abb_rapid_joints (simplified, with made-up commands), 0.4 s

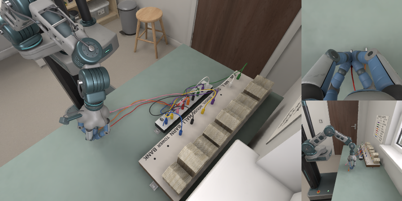R joints 103 -112 49 85 29 48 -140, 455 -220 795, -5 -34 -94, -61 76 -24, 1, tips 0 -7 157, 10 0 158, 0 13 156, -14 0 156. Torso joints 555. Camera 841 -270 1404, -43 41 -80, 74 68 -5
MoveAbsJ [103.2,-111.5,49.5,85.1,28.8,47.7,-139.6], v10, fine, tool0;
g_MoveTo 1.4;
Set_thumb [0.0,-7.0,157.3];
Set_index [10.3,0.0,158.0];
Set_middle [0.0,13.4,156.0];
Set_ring [-14.0,0.0,156.0];
Set_torso [554.8];

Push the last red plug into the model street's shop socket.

MoveAbsJ [103.5,-114.8,45.3,87.7,31.0,45.6,-139.1], v80, fine, tool0;
g_MoveTo 0.0;
Set_thumb [0.0,8.8,147.4];
Set_index [-15.7,0.0,141.0];
Set_middle [0.0,-7.5,143.0];
Set_ring [6.9,0.0,143.0];
